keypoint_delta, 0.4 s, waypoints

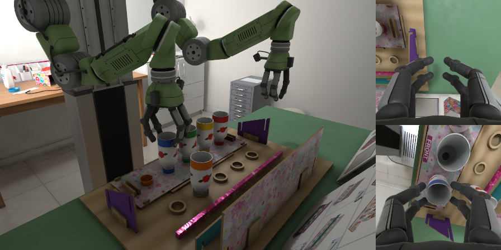R -58 293 595, 1 100 0, 90 -1 -43, 48, tips 18 -32 146, 18 32 146, -18 32 147, -18 -32 146. L 299 258 848, 0 100 0, 70 0 72, 19, tips 18 18 146, 18 -17 146, -18 -18 146, -18 17 146. Base. Camera 1257, 0 40 92, 100 1 0

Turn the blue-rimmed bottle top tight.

R501499500493501443504501559t500500500m500500500r500500500 L500500500503500503497500496t500500499i500500500m500500500r500500500 B500500500
